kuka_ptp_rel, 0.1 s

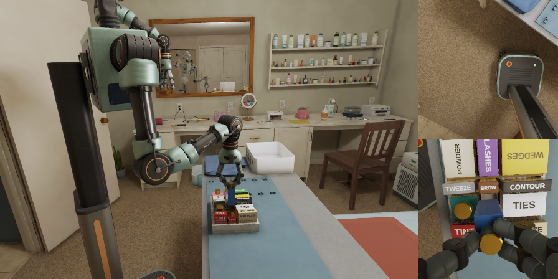R joints -8 10 118 10 -109 35, 364 -272 199, 0 -1 -100, 86 -51 0, 12, tips 0 -15 145, 12 13 147, -12 15 146. L joints -4 145 128 -43 56 -65, 374 324 541, 0 0 -100, 0 -100 0, 126, tips 0 75 145, 12 -74 147, -12 -74 147. Torso joints 922. Base. Camera -119 -910 633, 50 81 -30, 85 -53 -3

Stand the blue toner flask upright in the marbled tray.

R: PTP_REL {A1 -0.41, A2 -0.69, A3 -1.83, A4 -0.85, A5 2.16, A6 -0.63}
R: GRIP(0.0)
L: PTP_REL {A1 0.05, A2 -0.32, A3 -0.03, A4 -0.28, A5 0.19, A6 0.12}
